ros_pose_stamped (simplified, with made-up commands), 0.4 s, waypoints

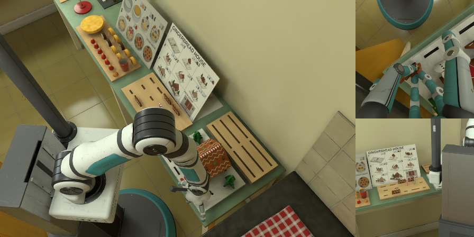R 435 70 62, -4 5 -100, 79 61 0, 4, tips 0 -10 146, 90 -30 145, 7 8 146, -5 7 146, -90 -29 145. Base. Camera 463 -302 1370, -9 50 -86, 99 9 -6
pose: {position: {x: 0.4347, y: 0.0695, z: 0.0619}, orientation: {x: -0.443, y: -0.896, z: -0.014, w: 0.030}}
gripper: {position: 0.0038}
thumb: {thumb_x: 0.0000, thumb_y: -0.0103, thumb_z: 0.1462}
index: {index_x: 0.0903, index_y: -0.0296, index_z: 0.1450}
middle: {middle_x: 0.0067, middle_y: 0.0078, middle_z: 0.1463}
ring: {ring_x: -0.0053, ring_y: 0.0075, ring_z: 0.1458}
little: {little_x: -0.0896, little_y: -0.0293, little_z: 0.1450}
base: {forward: 0.0000, left: 0.0000, turn_left: 0.000}

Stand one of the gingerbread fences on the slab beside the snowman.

pose: {position: {x: 0.4349, y: 0.0697, z: 0.0601}, orientation: {x: -0.435, y: -0.900, z: -0.001, w: 0.006}}
gripper: {position: 0.0000}
thumb: {thumb_x: 0.0010, thumb_y: 0.0007, thumb_z: 0.1402}
index: {index_x: 0.0902, index_y: -0.0297, index_z: 0.1451}
middle: {middle_x: -0.0001, middle_y: -0.0006, middle_z: 0.1405}
ring: {ring_x: -0.0003, ring_y: -0.0045, ring_z: 0.1388}
little: {little_x: -0.0903, little_y: -0.0293, little_z: 0.1444}
base: {forward: 0.0005, left: -0.0001, turn_left: 0.000}
